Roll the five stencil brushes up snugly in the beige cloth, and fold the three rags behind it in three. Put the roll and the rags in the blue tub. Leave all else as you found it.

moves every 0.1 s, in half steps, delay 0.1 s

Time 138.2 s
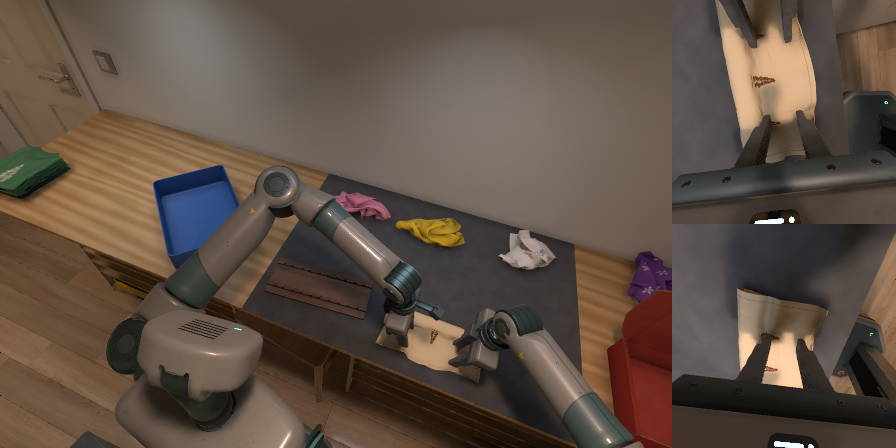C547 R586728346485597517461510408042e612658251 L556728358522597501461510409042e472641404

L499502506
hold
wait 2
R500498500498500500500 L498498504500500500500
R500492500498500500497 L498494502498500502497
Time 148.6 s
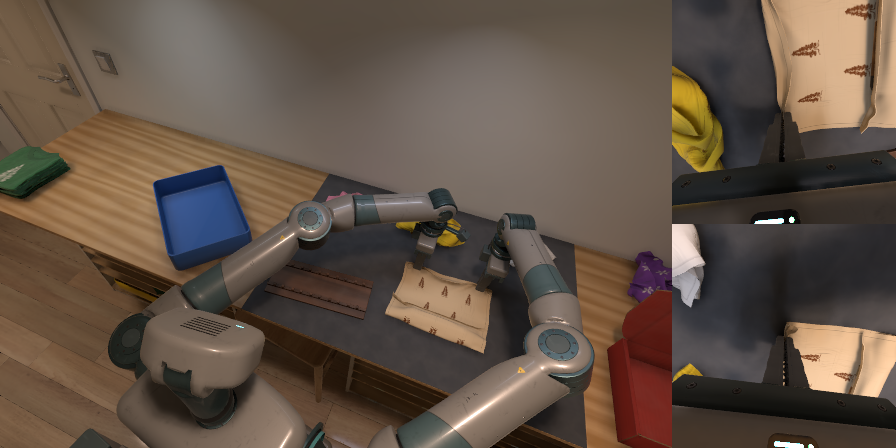C547 R615727396500600500461500408003e601651312 L571727415499600501460500408003e489661395

R496498500500500500505 L496498498500500498505
hold
R496496500500500500506 L496496500500500500505
R498496500
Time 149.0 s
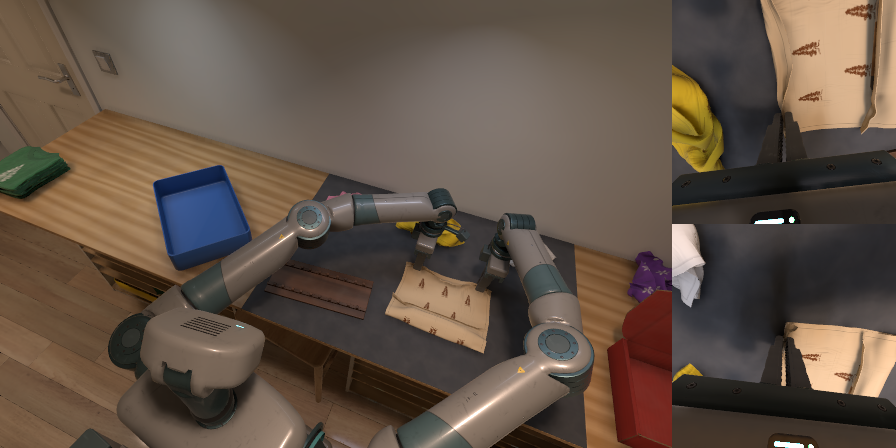C547 R615727396500600500461500408011e601651312 L571727415499600501460500408011e488661396

R498494500500500500505 L496496500500500500505
L496496498
R498492500 L496492500
R498486502 L496486502
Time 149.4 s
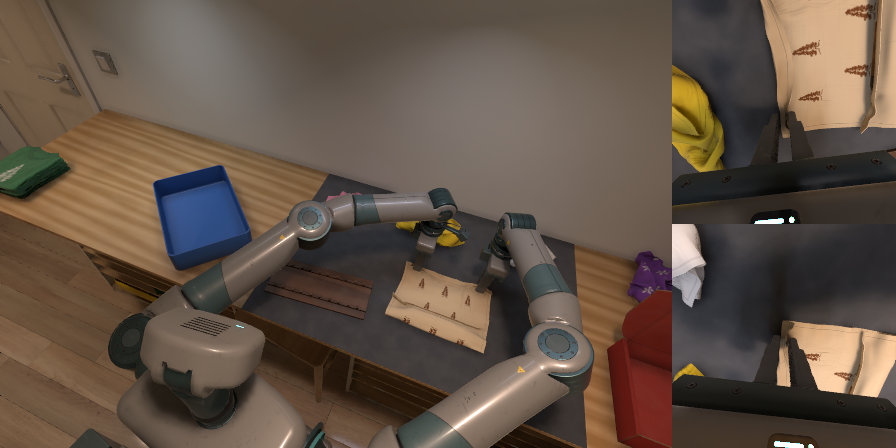C547 R615726396500600500461500408016e601651312 L572727415499600501460500408016e488661395

R498478502500500500504 L498480502500500500504
R498472502 L498474500
R498472502 L498472500
R498472502 L496472500
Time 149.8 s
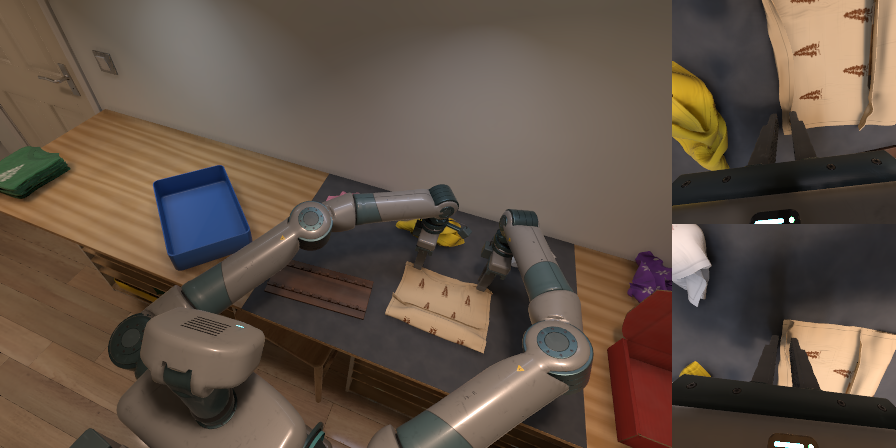C547 R616723397500600500461500408020e600651313 L572724415499600500461500408020e489660394

R498478502 L496478500
hold
R498494498500500498503 L494494499500500500503
hold
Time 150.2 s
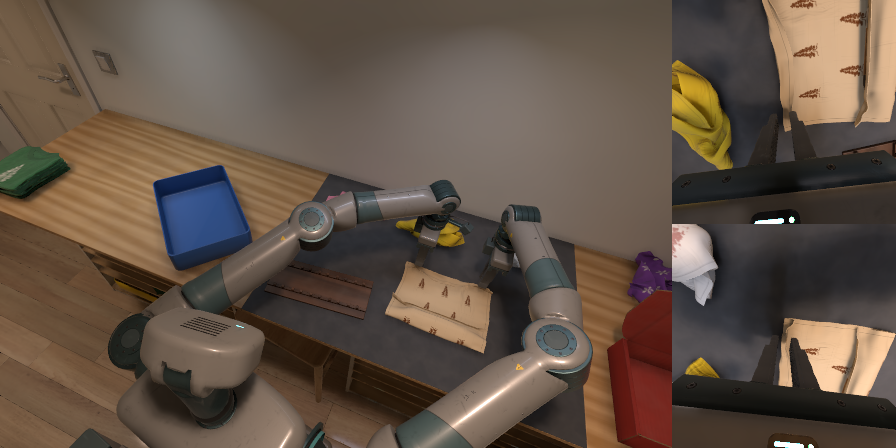C547 R616720397500600500461500408020e600649313 L572721415499600500460500408020e490659393

R496498498
R496496500500500500500
hold
hold
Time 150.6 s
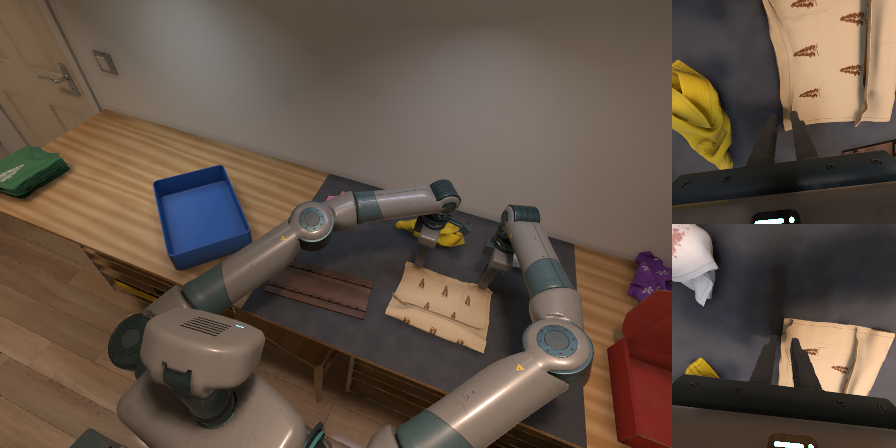C547 R616720397500600500461500408023e600649313 L572720416499600500460500408023e490659393

hold
R495494491 L493494491
R491490487500500500503 L490490483500500500503
R490484479 L487486474
R487482474 L483482470500500498504
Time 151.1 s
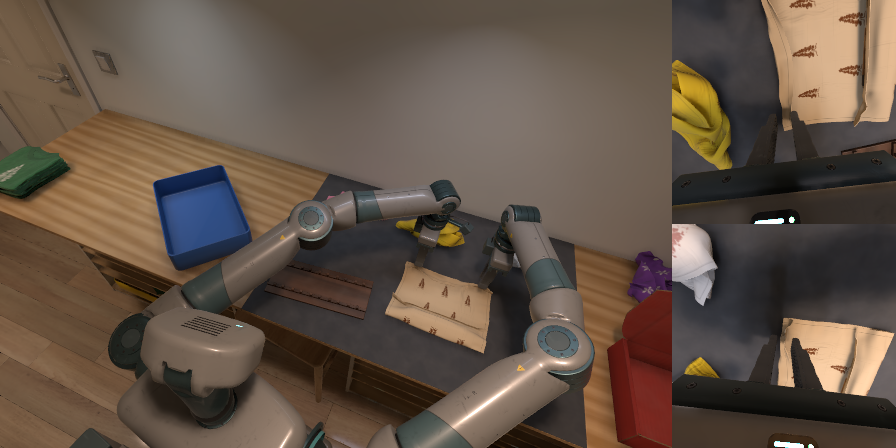C547 R616720396500600500461500408026e600649312 L572720415499600500461500408024e489658393

R485482472 L481482468
R483484468500500500503 L480484464
R482490464 L478490459e484482514
R482496460 L477496455e485480512
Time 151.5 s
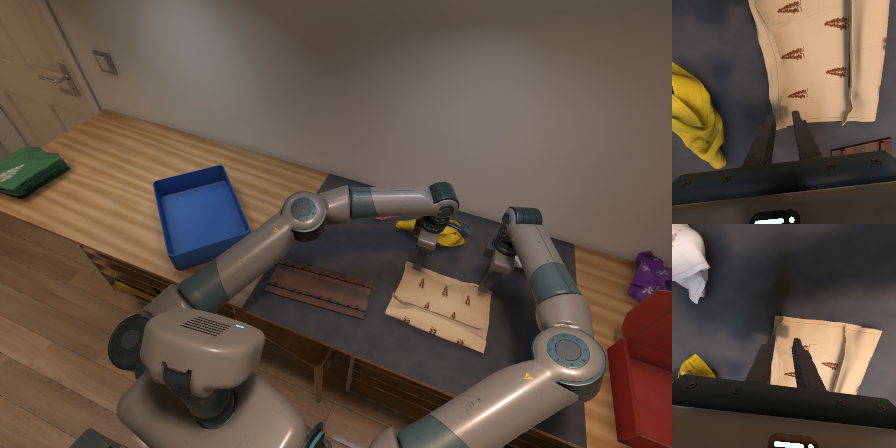C547 R614718392500600500461500408029e602647307 L569718410500600501461501408028e485654397

R481500456 L473500451
R477502451 L471504449500500500503
R476506447e513496453 L470506446
R476506445500500500503 L470506444
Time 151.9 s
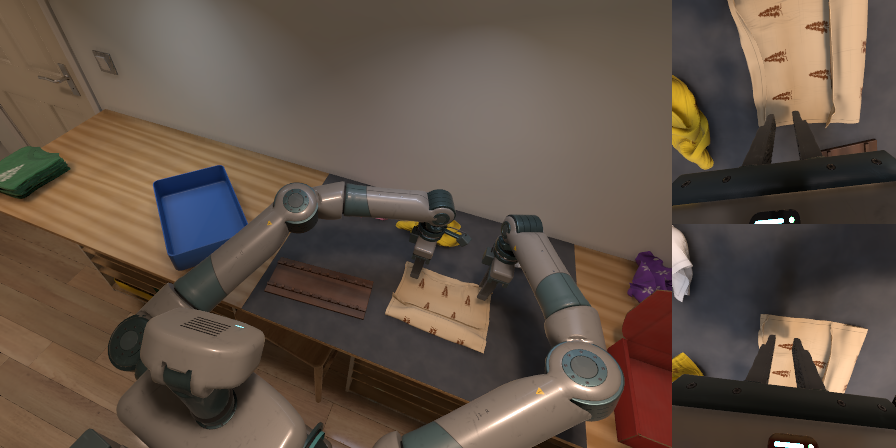C547 R611718386500600500461500408029e604646300 L566718402500600501461501408031e481650400

R476506445 L470506442
R474508443 L470508442
R476508445 L472508445
R478508447 L471508449e491492505
